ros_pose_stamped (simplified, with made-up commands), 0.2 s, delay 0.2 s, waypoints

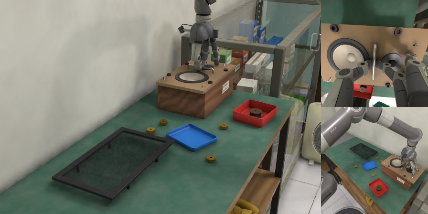R 609 -372 147, 1 5 -100, -27 -96 -5, 5, tips 0 -17 176, 30 96 177, 0 11 178, -30 95 176. Base. Camera 378 1218 683, 22 -88 -41, -97 -24 -1
pose: {position: {x: 0.6092, y: -0.3720, z: 0.1466}, orientation: {x: -0.990, y: 0.136, z: 0.000, w: 0.024}}
gripper: {position: 0.0047}
thumb: {thumb_x: 0.0000, thumb_y: -0.0169, thumb_z: 0.1755}
index: {index_x: 0.0303, index_y: 0.0962, index_z: 0.1772}
middle: {middle_x: 0.0000, middle_y: 0.0111, middle_z: 0.1781}
ring: {ring_x: -0.0303, ring_y: 0.0951, ring_z: 0.1759}
base: {forward: 0.0000, left: 0.0000, turn_left: 0.000}

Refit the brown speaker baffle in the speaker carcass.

pose: {position: {x: 0.6092, y: -0.3720, z: 0.1486}, orientation: {x: -0.991, y: 0.131, z: -0.005, w: 0.027}}
gripper: {position: 0.0582}
thumb: {thumb_x: 0.0000, thumb_y: -0.0434, thumb_z: 0.1757}
index: {index_x: 0.0303, index_y: 0.1175, index_z: 0.1631}
middle: {middle_x: 0.0000, middle_y: 0.0408, middle_z: 0.1778}
ring: {ring_x: -0.0303, ring_y: 0.1168, ring_z: 0.1630}
base: {forward: -0.0003, left: 0.0000, turn_left: 0.000}
